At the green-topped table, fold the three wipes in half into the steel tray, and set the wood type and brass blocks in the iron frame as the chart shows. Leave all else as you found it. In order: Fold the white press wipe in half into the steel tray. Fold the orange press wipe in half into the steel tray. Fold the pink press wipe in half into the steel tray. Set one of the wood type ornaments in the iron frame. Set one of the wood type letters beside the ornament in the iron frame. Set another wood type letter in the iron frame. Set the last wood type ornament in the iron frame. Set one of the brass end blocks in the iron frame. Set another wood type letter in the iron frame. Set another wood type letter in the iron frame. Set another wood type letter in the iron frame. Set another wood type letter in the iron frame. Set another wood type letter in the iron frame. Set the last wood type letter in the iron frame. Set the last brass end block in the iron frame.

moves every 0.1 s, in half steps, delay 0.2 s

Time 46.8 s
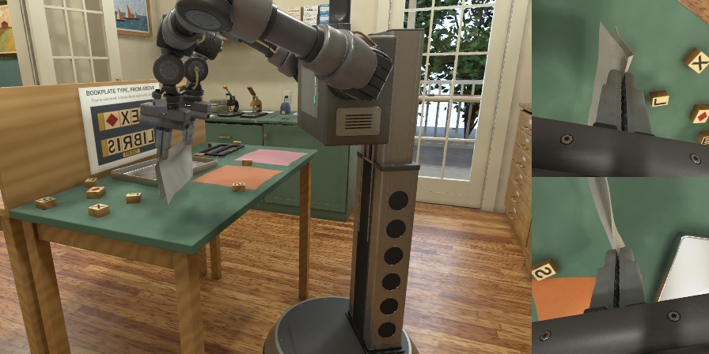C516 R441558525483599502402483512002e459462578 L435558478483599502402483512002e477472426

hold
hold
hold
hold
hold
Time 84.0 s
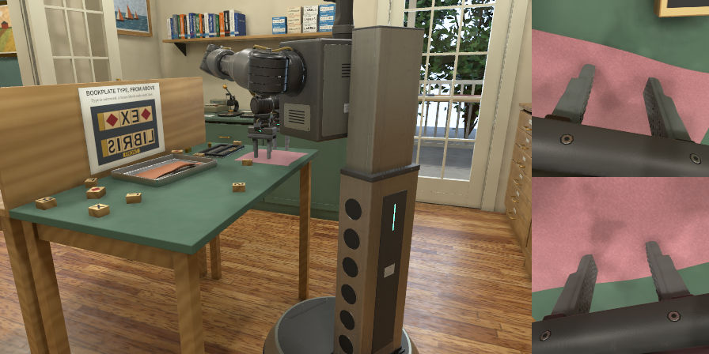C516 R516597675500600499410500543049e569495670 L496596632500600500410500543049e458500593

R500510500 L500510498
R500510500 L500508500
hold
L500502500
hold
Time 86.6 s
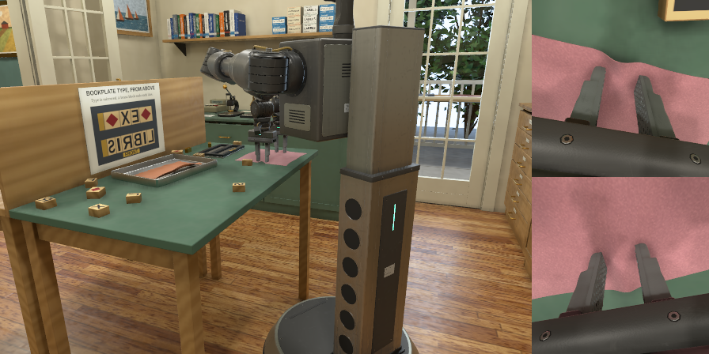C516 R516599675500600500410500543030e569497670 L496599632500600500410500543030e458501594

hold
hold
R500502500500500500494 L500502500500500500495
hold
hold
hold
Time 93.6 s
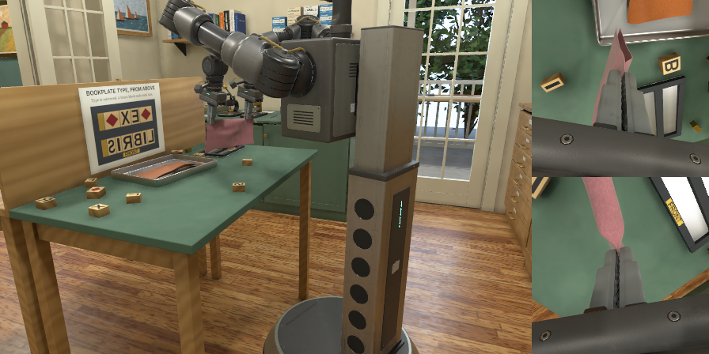C516 R474555641485598514427479566002e533468657 L442555606485598514427479566002e437467537

R500498498500498500500 B500500571
R502500500 B500500562
L502500502 B500500553
R503500504 B500500540
B500500525
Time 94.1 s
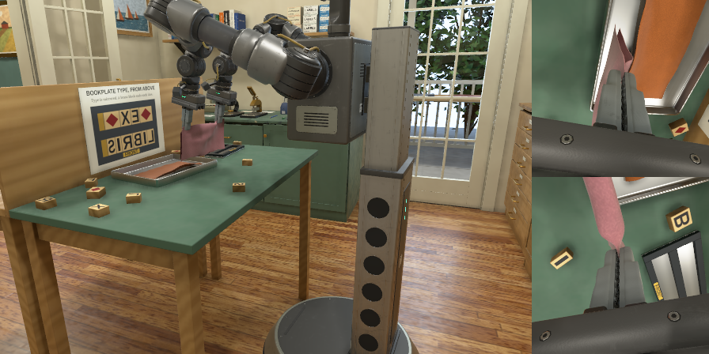C516 R450555615482598510413479545002e504468645 L428555572482598510413479545002e439467506

R503500504 L503500504 B500500511
R503500506 L503500506
hold
hold
R500500498500502500500
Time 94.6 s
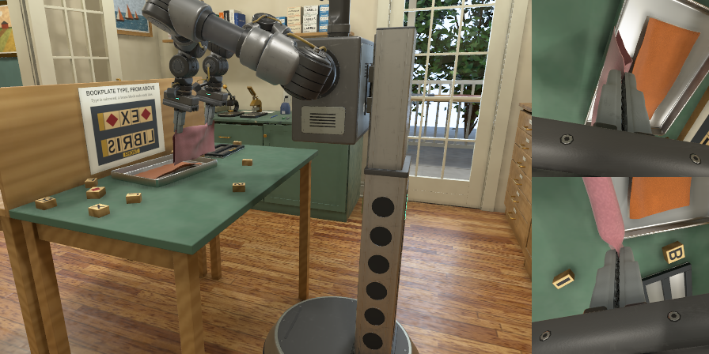C516 R445555608481598509410479539002e499468643 L426555564481598508411479540002e441467501

hold
hold
hold
R502498502
hold
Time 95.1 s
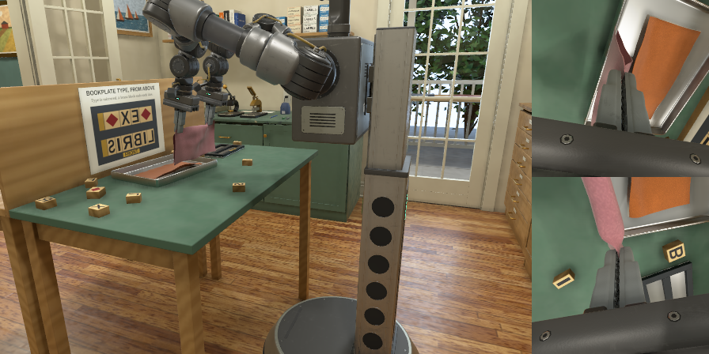C516 R445555608481598509411479540002e499468643 L426555564481598508411479540002e441467501

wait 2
R500500500
hold
R498500500 L498500500
R486500504500502502500 L485500506500502502500
R473502510503502506500 L469502510503502506500
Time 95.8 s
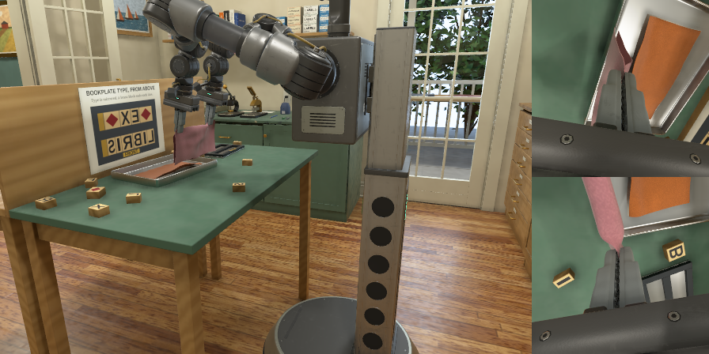C516 R445555608481598509411479540002e499468643 L426555564481598508411479540002e441467501

R454504516505504507500 L448502519503504508500
R442504520505504509500 L433504525505506509500
R434502521506506511500 L425502528506506511500
R434502523506506511500 L425504526506506513500
R434502521506506511500 L425502526506506513500
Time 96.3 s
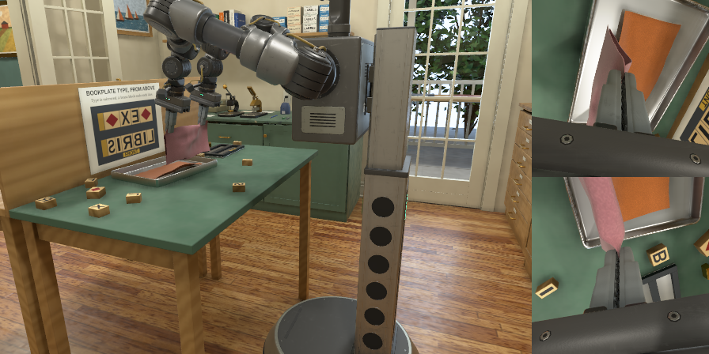C516 R434556612476596512413473542002e496470640 L413556569476596512414473543002e440470503

R434502523506506513500 L425502526506506511500e500514518
R436504521506506513500 L425502526508506511500
R436506523506506511500 L427504528508506511500
R438508522506506511500e480518468 L431508527508504511500
R445514524505504509500 L439514526506504511500
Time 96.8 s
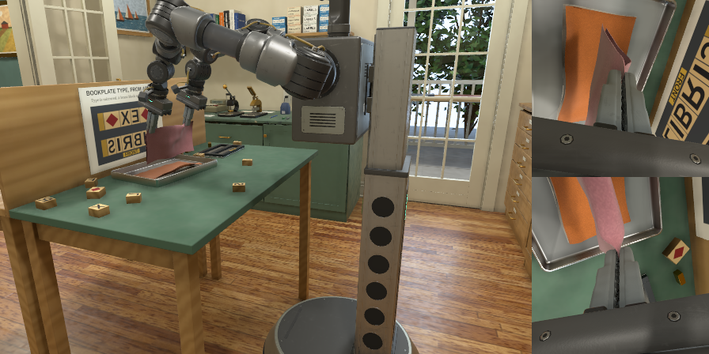C516 R418557617468593518419463545002e491475634 L395557576468593518419464545002e440475508

R453520522505502509500 L449522523505502509500
R460526521505502507500 L457526522503502510500
R462530521505500507500 L462530521503500508500
R468532520505500507500 L466530521503500508500
R474532516 L474532516505500505500
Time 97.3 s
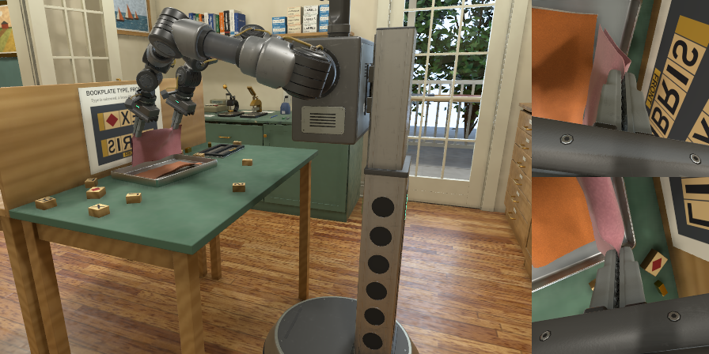C516 R407562622463590522422456545002e487482628 L383562581462590522422456546002e439483515

R483532510503500504500 L483532510
R496530503 L496530501503500504500
R507526495 L505528495
R515522492500500502500 L515522492
R519522489 L519520489
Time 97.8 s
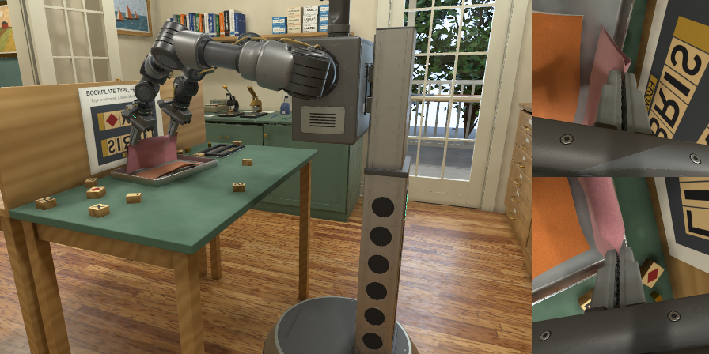C516 R403570624460589524423454544002e486488628 L379570583459588524424453545002e438489516

R521520489 L523518489
R522518487 L520518487e494498485
R522516487 L522518487e496492488
R522516487 L522518487e496494486
R522518487 L522516487e494500485
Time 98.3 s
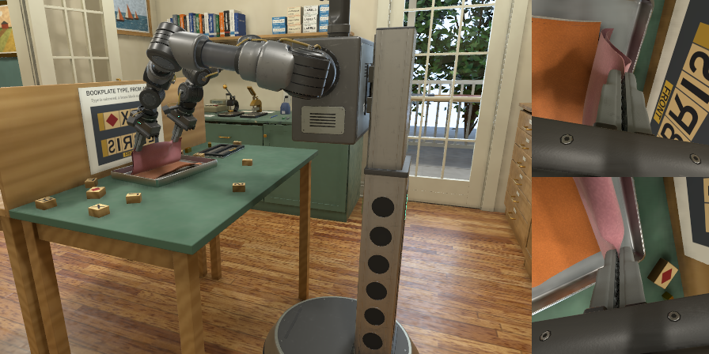C516 R408575621459588524424453544002e486489631 L384575580459588524424453545002e437489512

R522518487 L520516487
R520518487 L520518487
R520518487 L520520487
R521520489e500500500 L522520487
R523520489e500502502 L522518487
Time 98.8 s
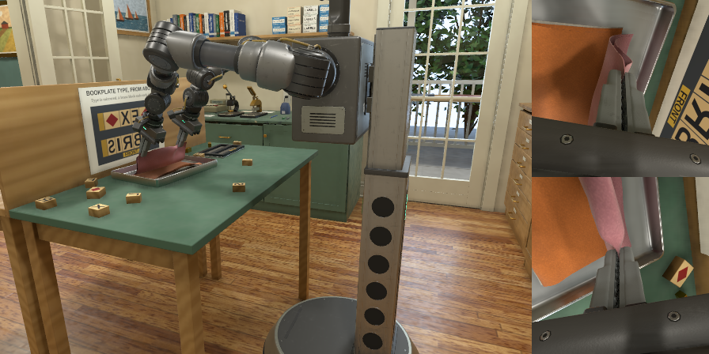C516 R413579618459588524424453544002e487490633 L389579578459588524424453545002e435490509

R520518487e500504502 L521518489
R520518487 L521518489
R521520489 L521520489
R521520489 L520520487
R521518489 L520520487
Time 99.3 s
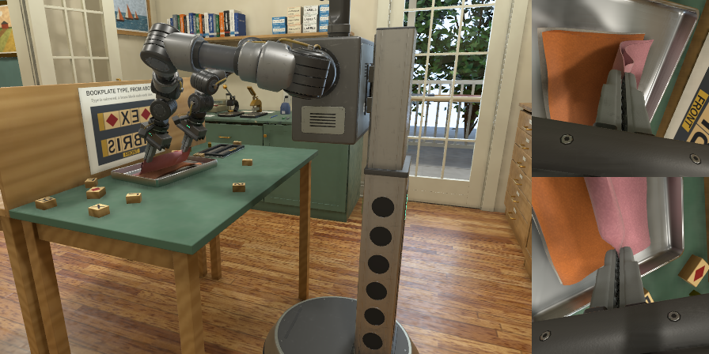C516 R418584616459588524424453544002e487491633 L395584575459588524424453545002e434491506

R520518487 L520518487
R520518487 L520518487
R521520489 L519518489
R519518489 L519518489
R519518489 L517518490
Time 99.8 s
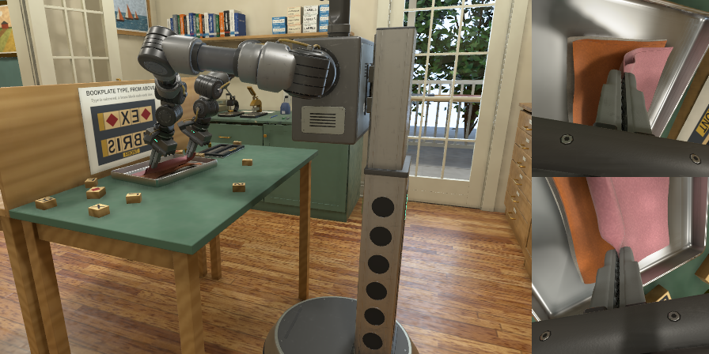C516 R423588613459588524424453544002e486494634 L399588572459588524424453545002e433493503

R515514490 L517516490
R515514490 L515514490
R515512492 L515512490
R515510494 L515510492
R513508494 L513508494
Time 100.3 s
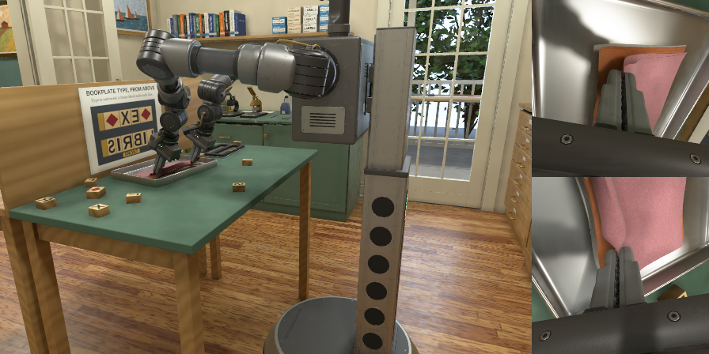C516 R427592610459588524424453544002e486496634 L403592569459588524424453545002e433495502

R509506495 L510506497
L504504497
R502502500
hold
hold
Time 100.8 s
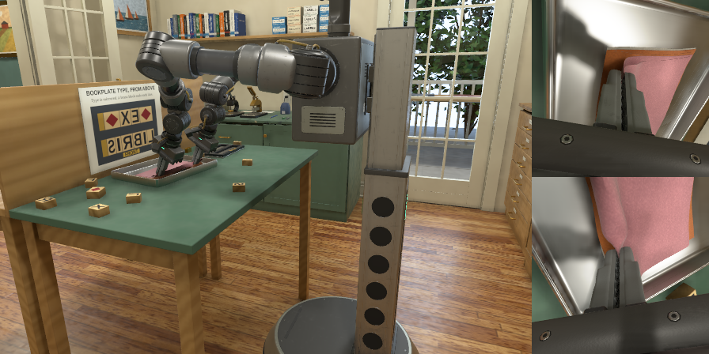C516 R429593609459588524424453544002e486497634 L405593568459588524424453545002e432496501

hold
R500498498503500506500 L502498498503500506500
R502496498506500511500e496492488 L504498497506500511500
R504496497508500513500 L504498497508500513500
R504494497510500513500 L504496497508500513500
R504496497510500513500 L504494497508500513500e495512480
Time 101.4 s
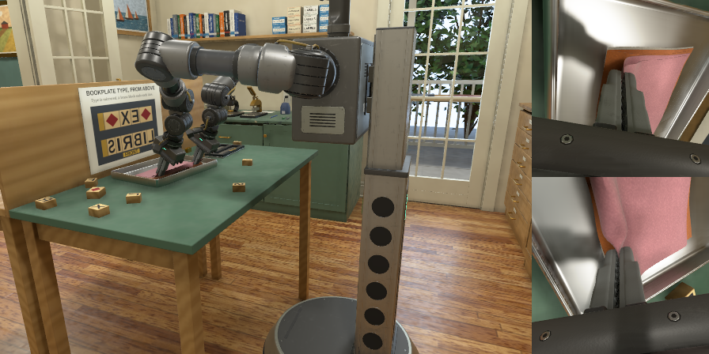C516 R429593609455585526426448543002e486496632 L405593568455585526427448543002e432497500

R504496497508500513510 L504494499508500513510
R502496500505500509508 L502496500505500509507
R502496500503500506515 L502496500503500506515
R502496500 L502496500
R502496498500500502514 L502494500500500502515
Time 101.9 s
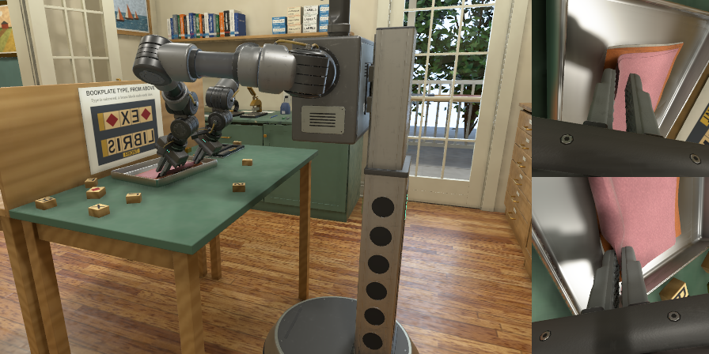C516 R430592609448579531431439540010e485496630 L406592568448580531431439540009e431499498

R504494497 L502494498
R506490497500500500505 L504492497500500500505
R508486497499500496500 L507486495499500496500
R509482495497500494505 L511482494497500494505
R513482492497500494500 L513480492497500494500
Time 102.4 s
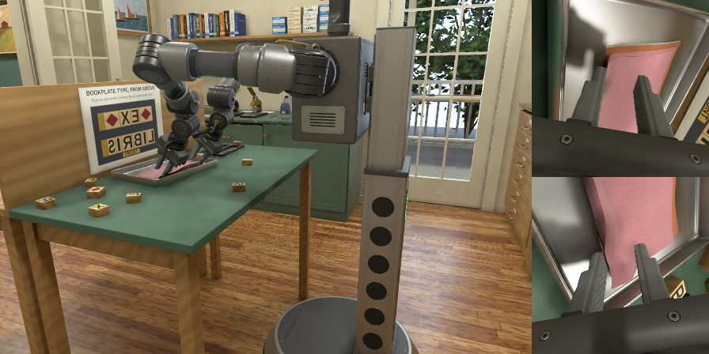C516 R431591608447579531432439540029e485495630 L407591567447579531432439540029e431498497

R513482492497500494500 L513482492497500494500
R509488495497500496500 L507488495
hold
hold
hold
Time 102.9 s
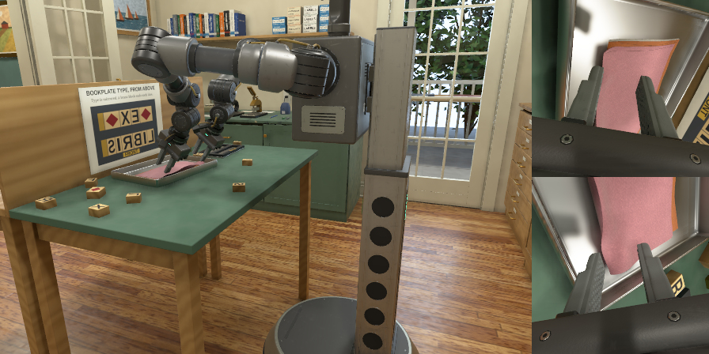C516 R433587607450582529429443541034e486492631 L409587566451582529429443541034e431494496

hold
R500498500 L502498500
R500490500e500490498 L502488500e500492500
R500474500e500474498 L500472500e500476500
R500456500e500458500 L500456500e500460498
R502444500e500448500 L500444500e500450500
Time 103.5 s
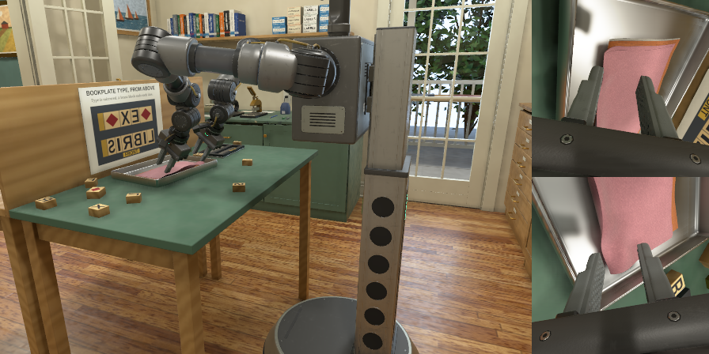C516 R433586607450582529429443541034e486489631 L409586566451582529429443541034e432492496

R502442500e502446500 L502442500e500448500
R500452500e500454500 L500452500e500454500
R498464500e498462498 L500466500e500462502
R500480500e498476498 L500482500e498476502
R500494500
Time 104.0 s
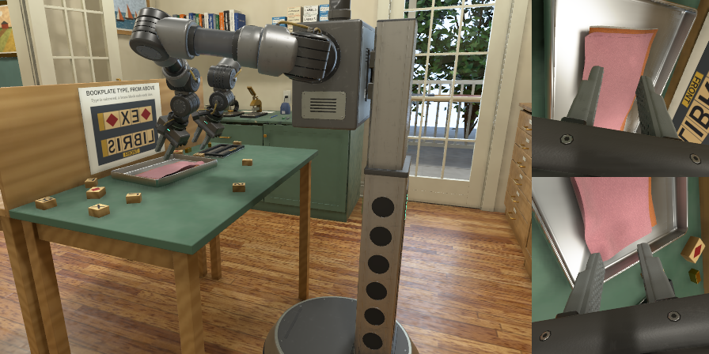C516 R433574607450582529429443541034e486478631 L409573566450582529429442541034e432481496

hold
hold
hold
hold
R509498507498506498500 L506494485497500496500
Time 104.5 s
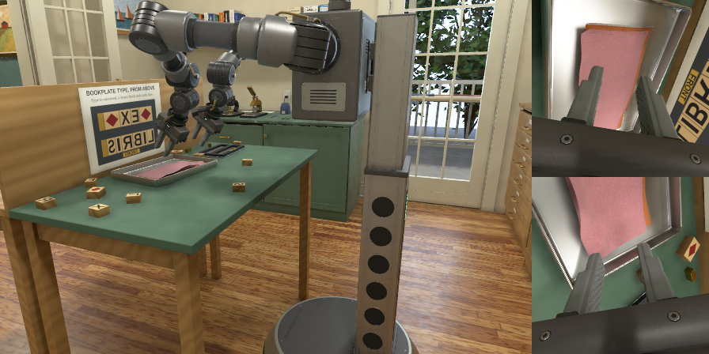C516 R433572607450582529429443541034e486477631 L409572566451582529429443541034e431480496

R516500516495512495504 L512492468495498493503
R528500527490520489500 L519486447492496489500
R535500534486524488507 L525486434492496485500
R537498537484528488500 L528482426490496483500
R538498539482528488503 L530482425489494481504
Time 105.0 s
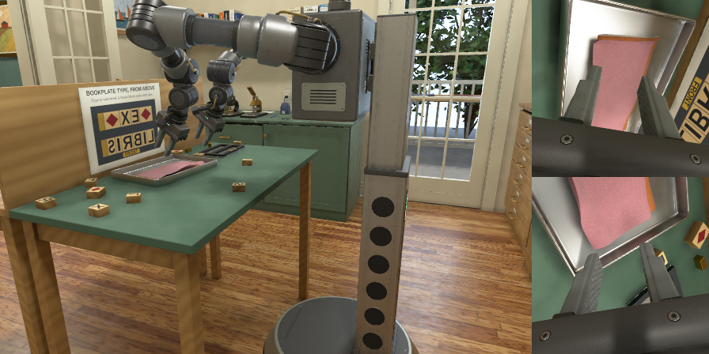C516 R438572611459586529431449552041e487476635 L412570557456586525425449542037e431476490

R537500537482528488500 L530482425489494481500
R537500537482526488500 L530484423489496481500e507468445
R537500537483526490500 L530484423489496481500
R537498537481528490505e531496550 L530482423491496481503
R537498535481528490500 L530482425491494481500
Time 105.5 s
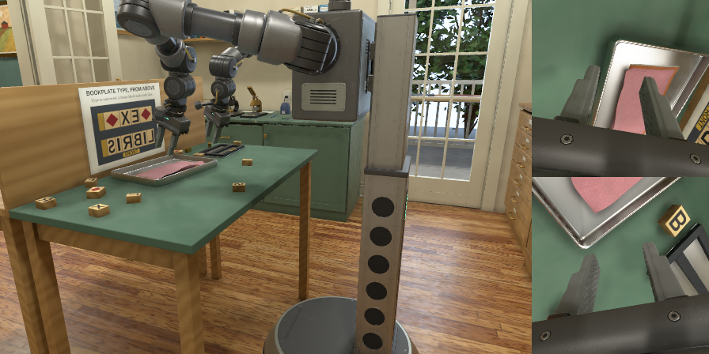C516 R447572621473593524442464573044e494476647 L419566539468593516417464543041e432469476

R537498535481526492503 L530482425491496481500
R537500535481526494500 L530482425489496481500
R537500537479526495500 L530480425489496481504
R537498537479526495500 L532480423489494481500
R535498536479526497505 L530482425491494481500
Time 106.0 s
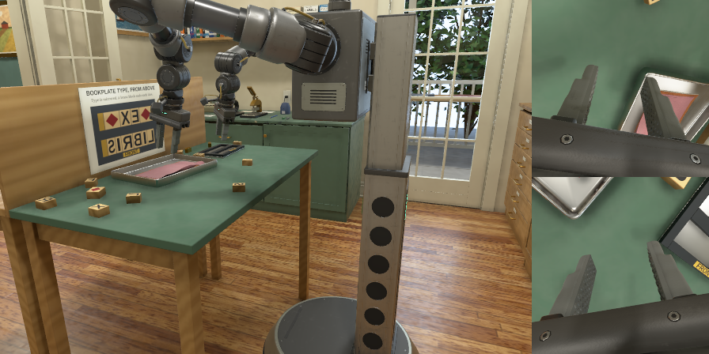C516 R455572628482597515457479588052e501476658 L426562523481598509412479542048e434466464

R535498534479526497500 L530482423491496481500
R533498532482524498500 L529482428491496481500e523486444
R526498529484520498500 L526484438492496485500e520486455
R521498521488516500500 L518488457494496489503e516488466
L511494474
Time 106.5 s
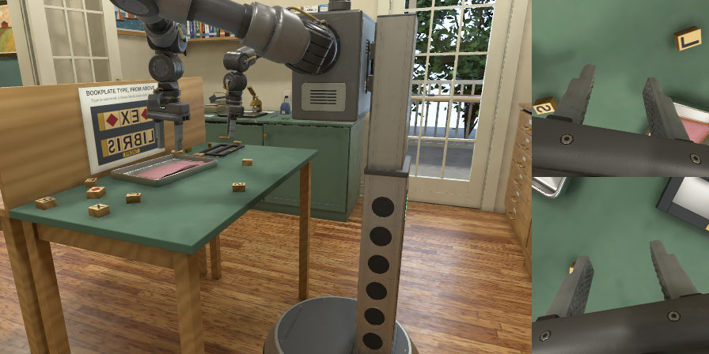C516 R464571637486599500478497597057e516479673 L434557503497600501408497539048e440462447

R504500503
L500500498
R500500500500500500500
hold
hold
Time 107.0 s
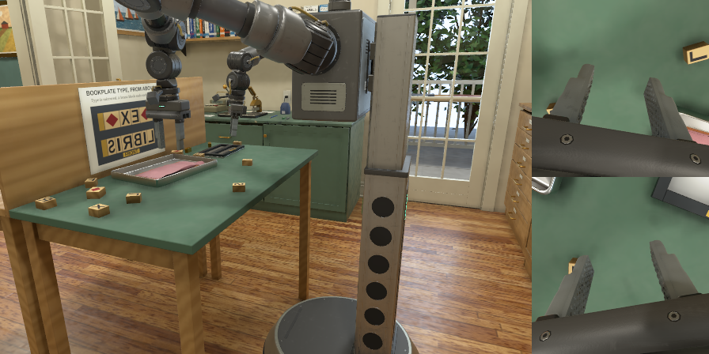C516 R465571639486599498482500598057e518479675 L435556500500600500407500538051e441461445

hold
hold
B501500500
B508500500
B520500500
R496502503 B535500500
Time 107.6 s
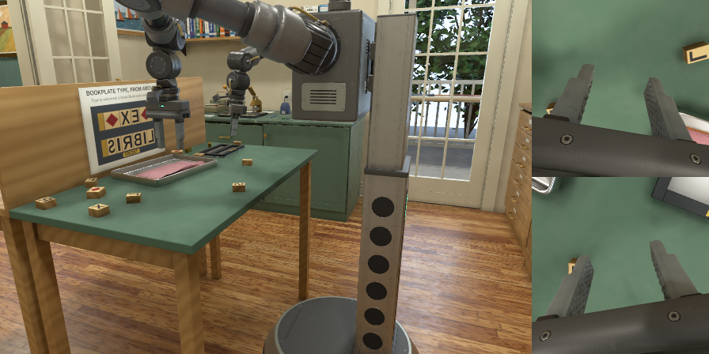C516 R465571639486599498482500598057e517479676 L435556500500600500407500538051e440461446

B548500499
B557500499
B562500499
B563500500
B560500500
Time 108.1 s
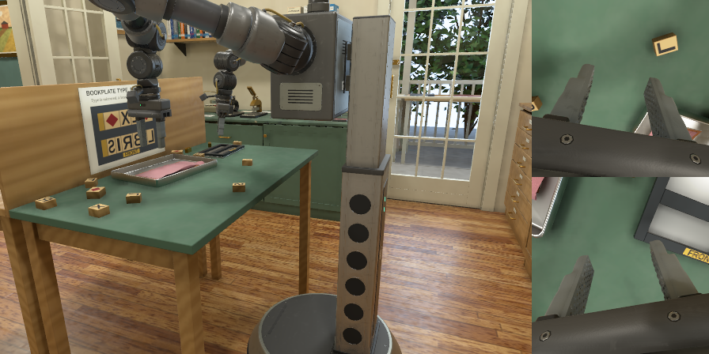C516 R444571648486599498482500598057e495479685 L414556509500600500407500538051e418461455

B551500500
B541500499
B528500500
hold
hold
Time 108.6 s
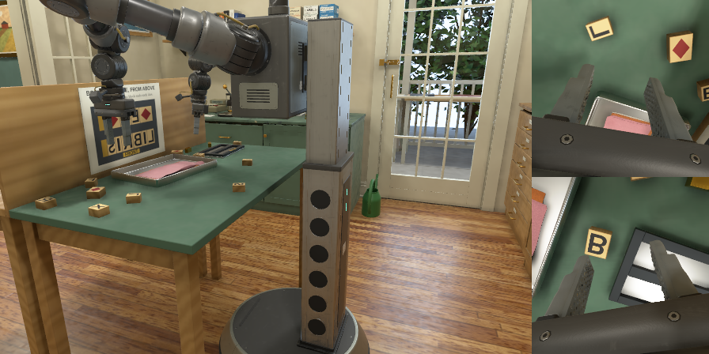C516 R420572658487599498482500598057e473479695 L389557520500600500408500538051e395461465

hold
hold
hold
hold
hold
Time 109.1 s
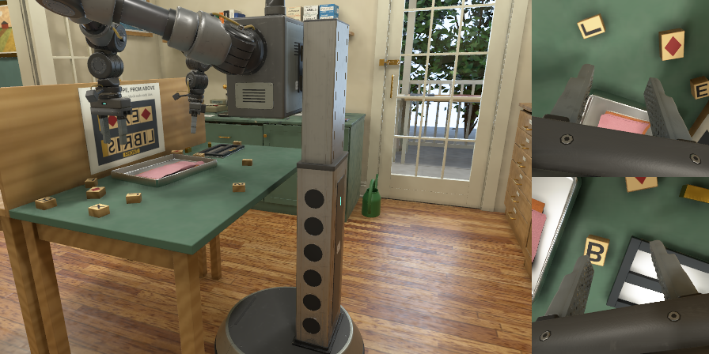C516 R420571658486599498482499598057e473479695 L389556519499600500407500538051e395461465

hold
hold
hold
hold
R490508503
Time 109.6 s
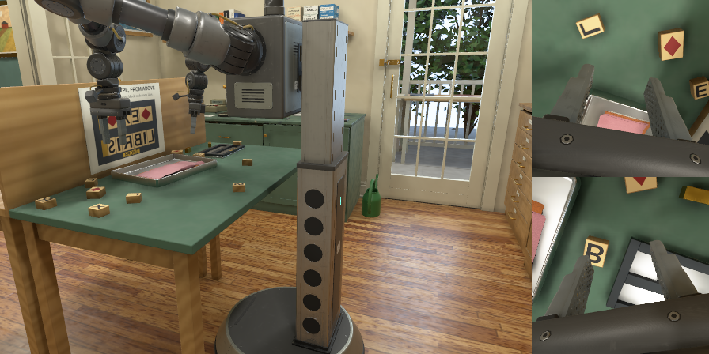C516 R419571658486599498482500598057e473479695 L389556520500600500407500538051e395461465

R481516507500502502500
R465528511499504504500
R455536514499504504500
R448540517499504504500
R448540515499504506500
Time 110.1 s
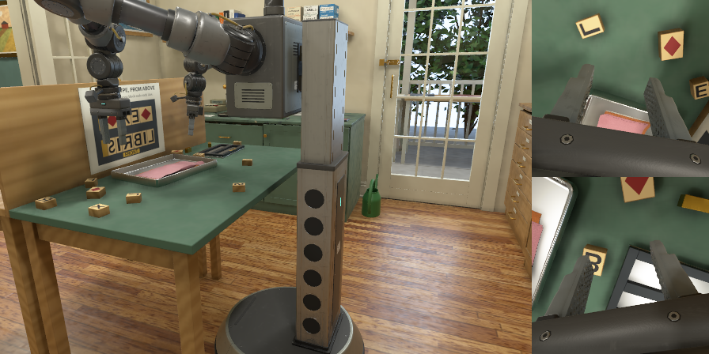C516 R415575660485599498484500599057e470483693 L389556520500600500407500538051e395461465

R448538515
R450538515499504506500
R457532514
R469524510501502506500
R483512506
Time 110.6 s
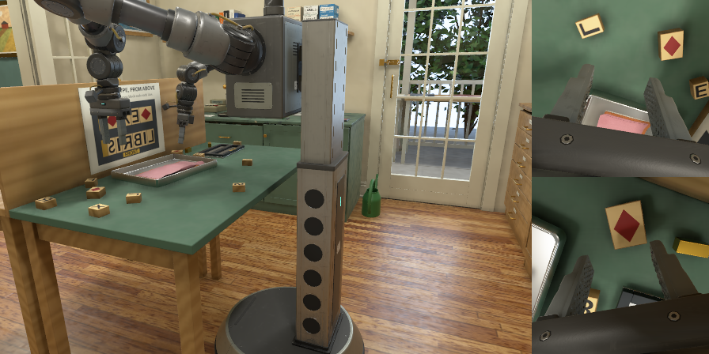C516 R402585664481598497487501599057e465491689 L389556520500600500407500538051e395461465

hold
hold
hold
hold
R500506498
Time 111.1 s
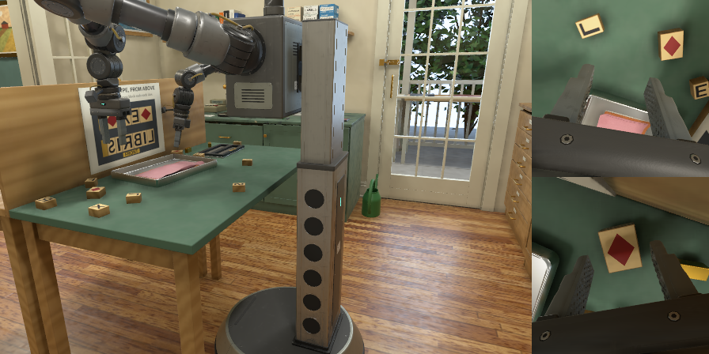C516 R399587665479598497487500599057e464492689 L389556520500600500407500538051e395461465

R498512498e493500495
R496520499
R494524501
R496530501
R494528501
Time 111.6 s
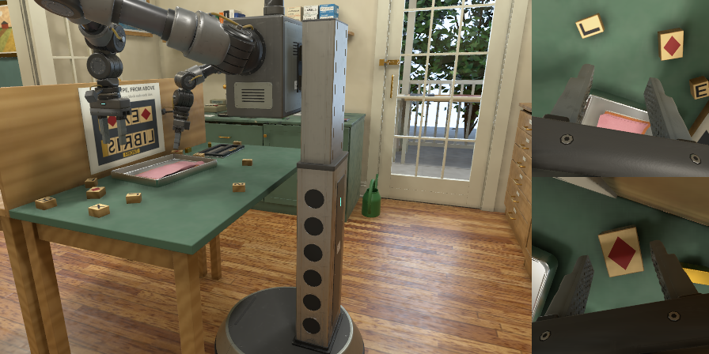C516 R398590664479598497487500599057e463494688 L389556520500600500407500538051e395461465

R494522501
R496516501
R498508500
hold
hold
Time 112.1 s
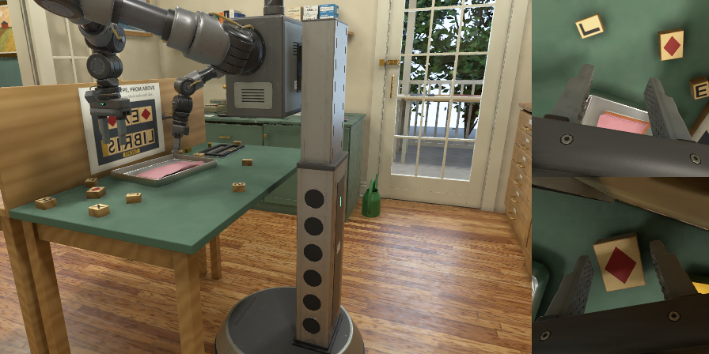C516 R397595665479598497487500599057e462497686 L389556520500600500407500538051e395461465

R500500500500500500497
R500500500500500500497
R500500498500500500497
hold
R502500500500500500497
hold
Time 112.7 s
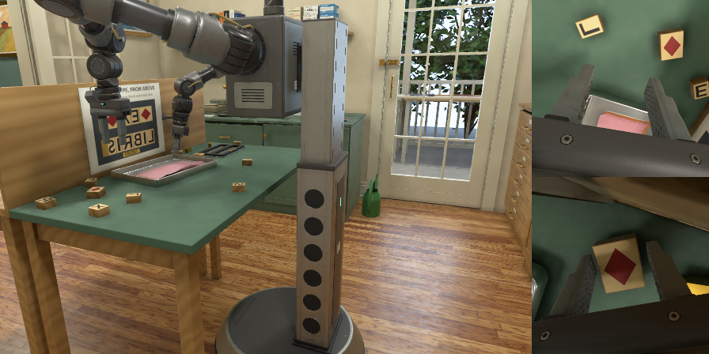C516 R397595665479598497487500599050e461497686 L389556520500600500407500538051e395461465

R500500500500500500497
hold
R500500500500500500497
hold
R500500500500500500497
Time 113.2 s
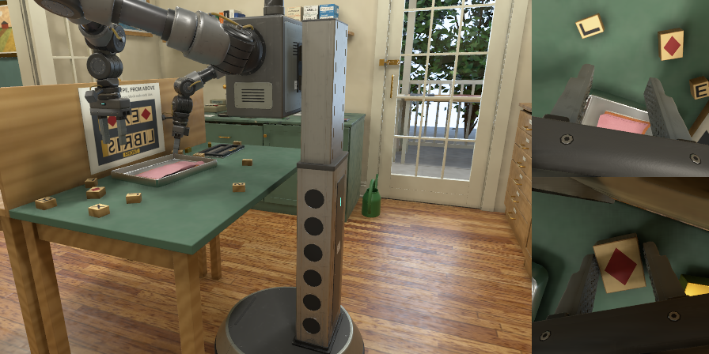C516 R397596665479598497487500599044e461497686 L389556520500600500407500538051e395461465

hold
R500500500500500500497
hold
R500500500500500500497
R500500500500500500497
R500500500500500500497
R502500500500500500497
R502500500500500500497
R500500500500500500497
R502494500500500500497
R504482499500500500497
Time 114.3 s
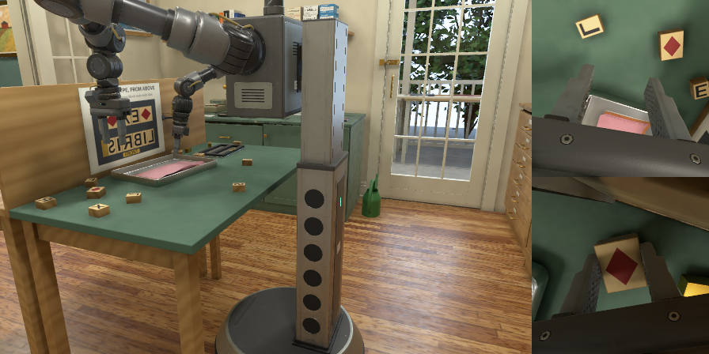C516 R397596665479598497487500599039e461497686 L389556520500600500407500538051e395461465

R510466499500500500497
R516452500500498500497
R527448506500492500497
R541456521500480500497
R551470532498472500497e550466540
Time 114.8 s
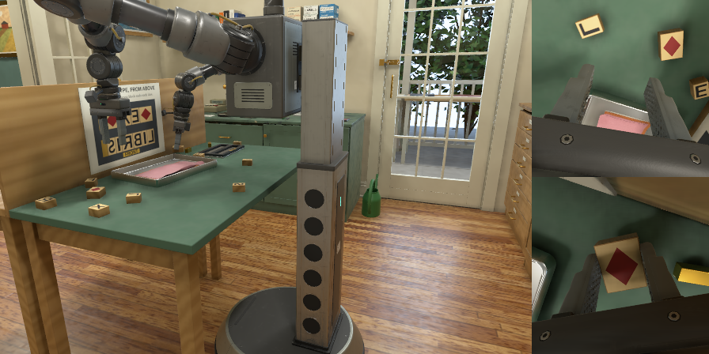C516 R399589664479598497486500599039e463494688 L389556520500600500407500538051e395461465

R556484539498466498500e554474541
R556492541500464498500
R556496541500462500497
R556496541500462500500
R556494543500462500497
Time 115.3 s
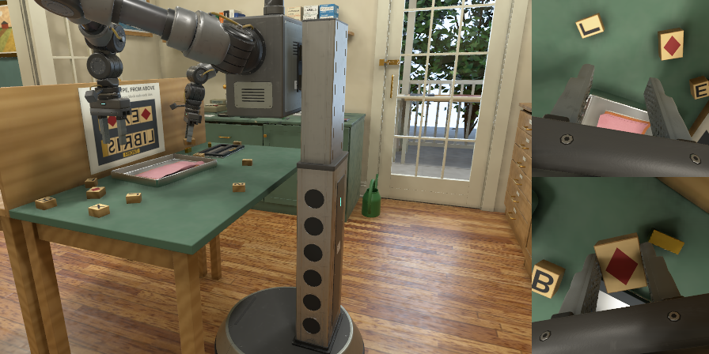C516 R413583673481598491459500591039e477487699 L389556520500600500407500538051e395461465

R556496543500464500497
R556496541500464500500
R556496541500464500500
R556494543500462498497e543484517
R556496543500464498500e547492518
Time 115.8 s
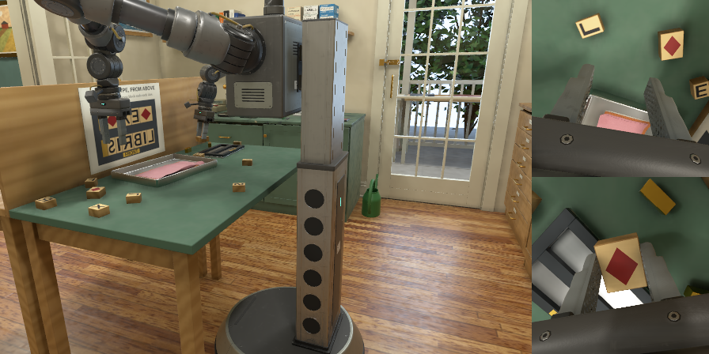C516 R426582684484598486432500574039e491485706 L389556520500600500407500538051e395461465

R556494543500464500500e551502517
R558496541500464500500
R556494541500462500500
R549494538502466500500e538504511
R540498531500474500500e534510510
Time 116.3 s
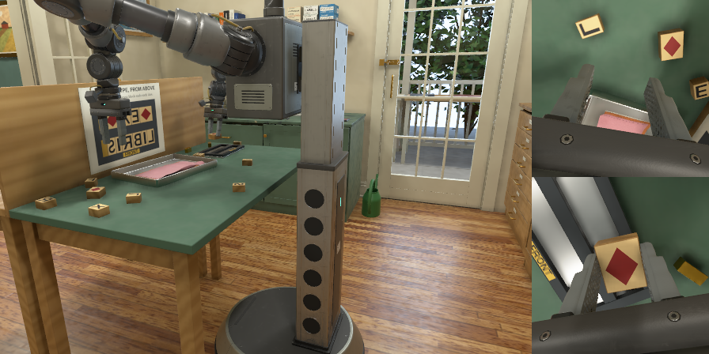C516 R440581694489598481413500549039e503484710 L389556520500600500407500538051e395462464

R527498521500482500500e521510505
hold
R502498502
hold
hold
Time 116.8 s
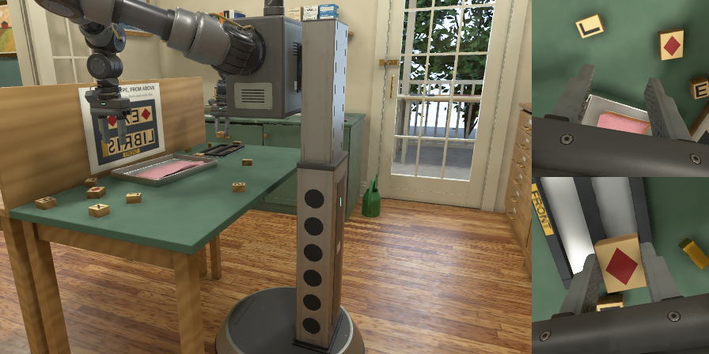C516 R446580698492598480407500537039e507486711 L389556520500600500407500538051e395461465

R500512500
R500524500
R498532500
R496532501
R498532500
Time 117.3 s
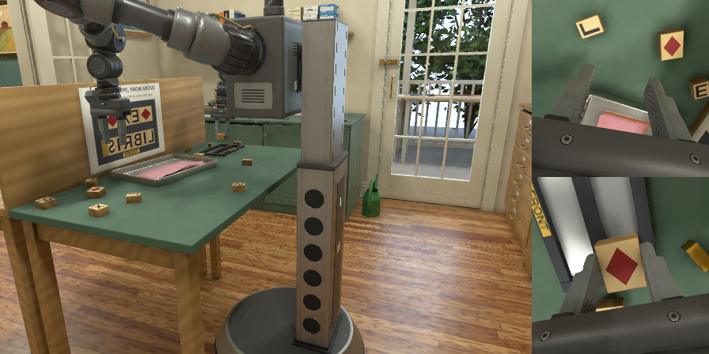C516 R446584698492598480407500537039e506488711 L389556520500600500407500538051e395461465

R498528500
R500518500
hold
hold
hold
